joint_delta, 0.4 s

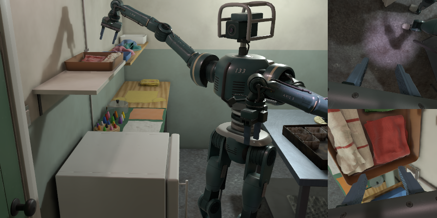R joints -17 129 5 26 -64 96 82, 318 -748 561, 16 -34 -93, 71 -62 34, 65. L joints 73 70 -55 121 95 -109 -36, 368 310 294, 0 -1 -100, -100 -8 0, 56. Torso joints 502. Base. Camera 1318 918 773, -62 -72 -32, -76 65 0

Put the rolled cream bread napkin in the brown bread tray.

R511505505538501503440503 B500500500
